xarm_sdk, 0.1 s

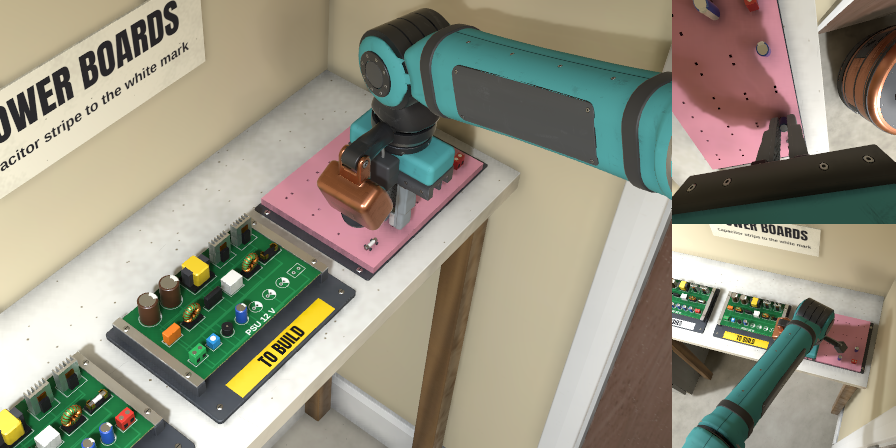R 705 -88 20, 0 0 -100, -99 -13 0, 11. Camera 173 539 873, 48 -48 -73, -68 -73 3
arm.set_servo_cartesian([705.0, -88.4, 20.2, 179.8, -0.1, -82.3])
arm.set_gripper_position(85)

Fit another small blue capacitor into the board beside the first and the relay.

arm.set_servo_cartesian([705.4, -78.7, 29.0, 179.8, -0.1, -90.8])
arm.set_gripper_position(0)
